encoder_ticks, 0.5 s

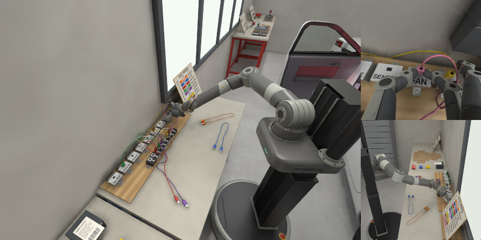R joints 81 90 61 92 37 -39 -6, 687 -447 71, 69 -35 -63, -36 -93 13, 11, tips 0 -19 175, 30 95 176, 0 15 177, -30 96 176. Torso joints 890. Base. Camera 528 639 951, 4 -76 -65, -100 -4 -1
2975,3073,2743,3099,2468,1609,1980,11,0,-19,175,30,95,176,0,15,177,-30,96,176,890,0,0,2048

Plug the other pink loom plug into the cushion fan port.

2955,3093,2731,3078,2444,1584,1986,0,0,3,165,30,95,176,0,-18,160,-30,94,176,890,0,0,2048
